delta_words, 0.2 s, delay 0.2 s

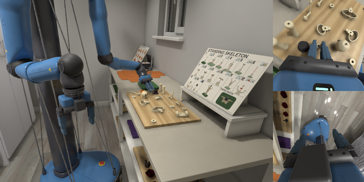R -209 327 502, -1 100 0, -74 0 -67, 94. L 121 409 1117, 46 68 -57, -78 0 -63, 17. Base. Camera 466, 1 35 94, 100 -2 0

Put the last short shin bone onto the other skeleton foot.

R right 0 L up 28 away 3 tipaway 0 close 17 B500500500
